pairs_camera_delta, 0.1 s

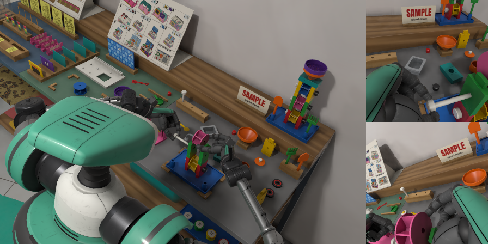R 80 67 1269, -75 -16 64, 63 -47 62, 35, tips 15 10 125, 15 77 126, 6 43 68, -10 42 60, -21 41 54. L -29 47 1360, 41 88 26, -64 47 -60, 8, tips 15 -31 125, 16 -62 125, 7 -45 63, -11 -43 56, -22 -42 51. Base. Camera 1079, 10 -73 -67

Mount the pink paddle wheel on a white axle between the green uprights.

R: position x=-1 y=+4 z=+3 grip=-15 thumb thumb_x=+0 thumb_y=+6 thumb_z=+0 index index_x=+0 index_y=-6 index_z=-1 middle middle_x=+0 middle_y=+0 middle_z=+0 ring ring_x=+0 ring_y=-1 ring_z=+1 little little_x=+0 little_y=+0 little_z=+0 | L: position x=+0 y=+0 z=+0 grip=-8 thumb thumb_x=+2 thumb_y=-13 thumb_z=-4 index index_x=+2 index_y=+11 index_z=-3 middle middle_x=+0 middle_y=+0 middle_z=+1 ring ring_x=+0 ring_y=+1 ring_z=+0 little little_x=+0 little_y=+0 little_z=+0 | base forward=+0 left=+0 turn_left=+0.0
